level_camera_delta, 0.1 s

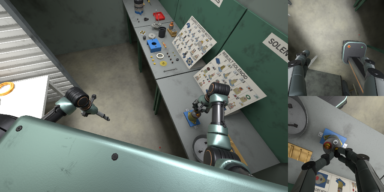R 357 715 317, -1 100 2, -70 -2 71, 8, tips 0 -13 146, 12 12 147, -12 12 147. L -288 681 254, 0 100 0, 97 0 -25, 126, tips 0 75 145, 12 -74 147, -12 -74 147. Base. Camera 1660, 0 86 50, 100 0 0

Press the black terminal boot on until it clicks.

R500488500500500500497t500502499i500498499m500498499 L500500500
